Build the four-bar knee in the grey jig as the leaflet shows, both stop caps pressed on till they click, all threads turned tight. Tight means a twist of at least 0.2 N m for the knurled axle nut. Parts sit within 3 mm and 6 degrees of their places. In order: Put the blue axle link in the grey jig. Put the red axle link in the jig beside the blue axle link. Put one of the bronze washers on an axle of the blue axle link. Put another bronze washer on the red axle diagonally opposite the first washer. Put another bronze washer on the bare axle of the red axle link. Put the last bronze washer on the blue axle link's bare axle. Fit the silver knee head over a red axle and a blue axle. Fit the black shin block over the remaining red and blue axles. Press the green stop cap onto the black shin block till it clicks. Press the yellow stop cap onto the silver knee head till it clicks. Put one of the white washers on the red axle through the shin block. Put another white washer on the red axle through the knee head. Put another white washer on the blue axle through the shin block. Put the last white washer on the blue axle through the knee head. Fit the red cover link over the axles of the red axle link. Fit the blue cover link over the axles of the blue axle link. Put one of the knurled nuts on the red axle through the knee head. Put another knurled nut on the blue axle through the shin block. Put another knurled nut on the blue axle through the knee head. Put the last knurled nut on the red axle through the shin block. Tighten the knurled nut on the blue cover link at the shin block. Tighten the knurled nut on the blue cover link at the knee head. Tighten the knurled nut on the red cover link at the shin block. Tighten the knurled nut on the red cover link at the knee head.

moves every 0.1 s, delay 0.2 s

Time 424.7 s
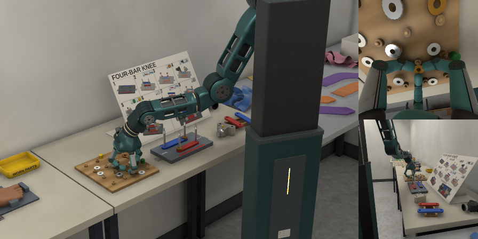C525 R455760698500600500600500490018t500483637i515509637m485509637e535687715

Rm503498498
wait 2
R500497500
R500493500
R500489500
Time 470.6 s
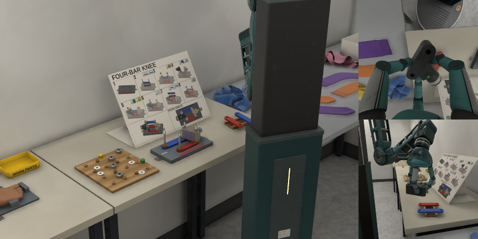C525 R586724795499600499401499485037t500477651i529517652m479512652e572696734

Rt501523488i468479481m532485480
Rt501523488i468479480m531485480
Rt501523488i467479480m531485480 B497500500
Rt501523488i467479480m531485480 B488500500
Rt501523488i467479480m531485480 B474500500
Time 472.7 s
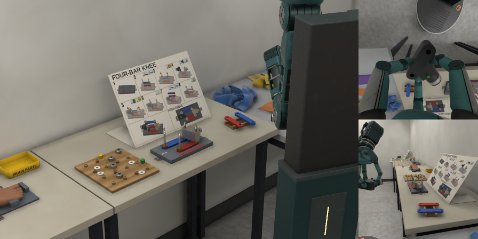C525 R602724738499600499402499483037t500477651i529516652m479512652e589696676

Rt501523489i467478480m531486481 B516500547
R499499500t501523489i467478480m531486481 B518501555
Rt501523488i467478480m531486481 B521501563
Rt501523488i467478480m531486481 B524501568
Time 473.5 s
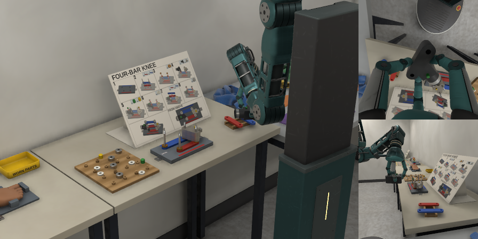C525 R565724750499600499413499451037t500477651i529516652m479512652e575696687

Rt501523489i467478480m531486482 B528502581
Rt501523488i467478480m531486481 B528502582
Rt501523488i467478480m531486481 B527502580
Rt501523489i467478480m531486482 B526502577
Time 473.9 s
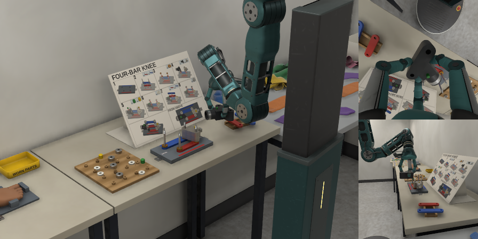C525 R537724750500600499427499431037t500477651i529516652m479512652e562696691

Rt501523489i467478480m531486482 B525502573
Rt501523489i467478480m531486482 B524502568
Rt501523489i467478480m531486482 B521501561
Rt501523489i467478480m531487482 B518501553
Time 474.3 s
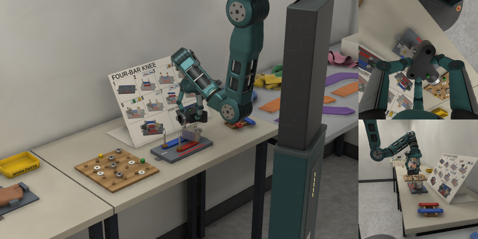C525 R511724744500600499445499417037t500477651i529516652m479512652e548696692

Rt501523489i467478480m531487482 B516501546
Rt501523489i467478480m531487482 B513501538
Rt501523489i467478480m531487482 B510501529
Rt501523489i467478480m531487482 B506500519
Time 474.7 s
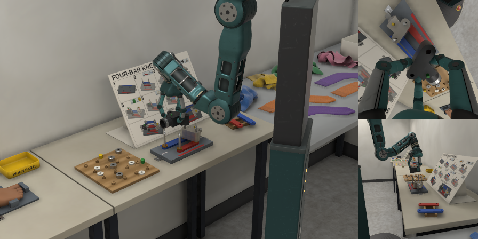C525 R494724737500600499458499409037t500477651i529516652m479512652e539696691

R502498501t501523489i467478480m531487482 B503500509
R502498501500501500500t501523489i467478480m531487482
Rt501523489i467478480m531487482
Rt501523489i467478480m531487482
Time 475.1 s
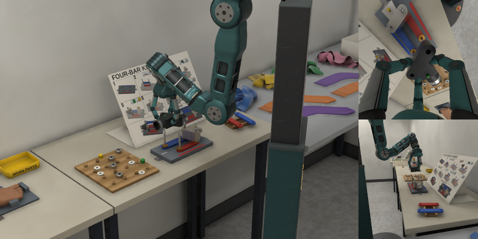C525 R490724734500600499462499407037t500477651i529516652m479512652e535696691

Rt501523489i467478480m531487482
Rt501523489i467478480m530487482
Rt501523489i467478480m530487482
Rt501523489i467477480m530487482
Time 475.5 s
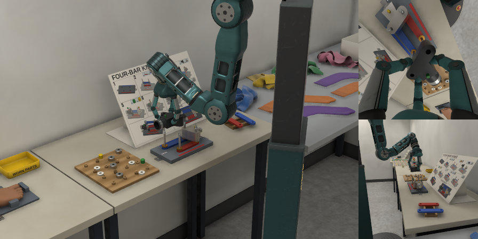C525 R490724734500600499461499408037t500477651i529516652m479512652e535696691

Rt501523489i467477480m530487482
Rt501523489i467477480m530487482
Rt501523489i467477480m530487482
R500502500t501523489i467477480m530487482
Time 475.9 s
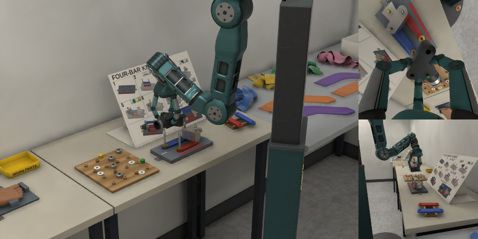C525 R490724734500600499462499408037t500477652i529516652m479512652e535696691

R500511502t501523489i467477480m530487482
R500516502t501523489i467477480m530487482
R500510501t501523488i467477479m530487482
Rt501523488i467477479m530487482
R500499500t501523489i468477480m530487482
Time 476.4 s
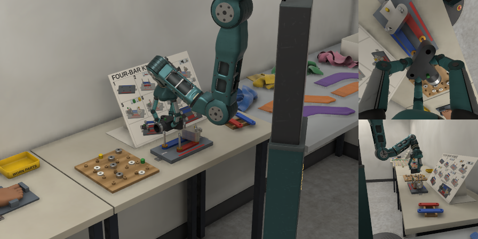C525 R490728735500600499462499408037t500477652i529516652m479512652e536696690

Rt501522489i468477480m530487482
R500500500t501522489i467477480m530488483
R501503500500501500500t501523488i467477479m530488482
R501506500t501523489i467477480m530488483
R500505500t501522489i468477480m530488483
R500503500t501522489i468477480m530488483
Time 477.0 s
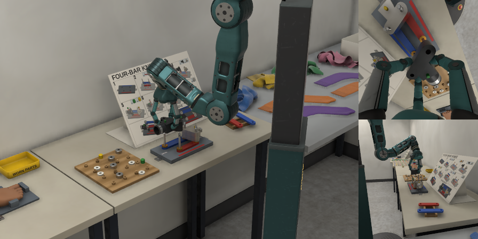C525 R490730735500600499461499408037t500477651i529516652m479512652e537696690

R500503500t501522489i467477480m530488483
R500504500t501522488i467477479m530488482
R500504500t501522489i467477480m530488483
R500504499t501522489i468477480m530488483
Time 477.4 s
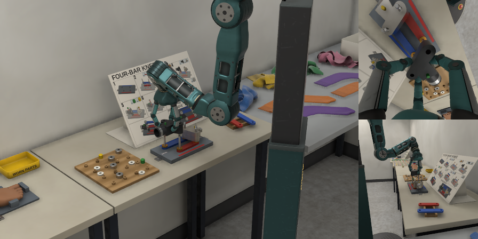C525 R490732735500600499461499408037t500476651i529516652m479512652e538696689

R500504499t501522489i468477480m530488483
R500504499t501522489i467477479m530488482
R500504500t501522489i467477479m530488482
R500504500t501522489i467477480m530488483
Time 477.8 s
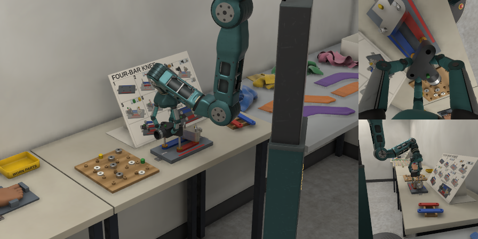C525 R490734735500600499461499408037t500477651i529516652m479512652e538697689

R500504500t501522489i468477480m530488483
R500503500t501522489i468477480m530488483
Rt501522489i469478480m530488482
Rt501522489i468477480m530488482
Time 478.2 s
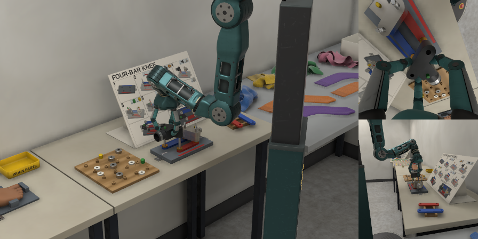C525 R490736735500600499461499408037t500477651i528516652m479512652e539697689

Rt501522489i468477480m530488483
R501499500t501522489i468477480m530488482
R501501500t501522489i468477480m530488482
R500505500t501522489i468477480m530488482
R500510500t501522489i468477480m530488482
